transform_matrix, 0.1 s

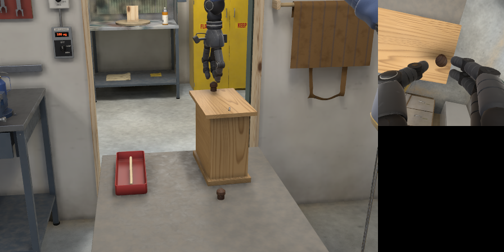R 718 -334 339, -1 2 -100, 37 -93 -2, 45, tips 0 -38 177, 15 29 178, -15 29 178. Base. Camera 668 1509 797, 8 -94 -34, -100 -8 -1
matrix: 0.928 0.373 -0.007 0.718 0.373 -0.927 0.022 -0.334 0.002 -0.023 -1.000 0.339; gripper: 0.045; thumb: 0.000 -0.038 0.177; index: 0.015 0.029 0.178; middle: -0.015 0.029 0.178
base: 0.000 0.000 0.000

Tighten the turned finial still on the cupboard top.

matrix: 0.928 0.373 -0.006 0.718 0.373 -0.927 0.022 -0.333 0.002 -0.022 -1.000 0.339; gripper: 0.037; thumb: 0.000 -0.032 0.175; index: 0.015 0.023 0.177; middle: -0.015 0.023 0.177
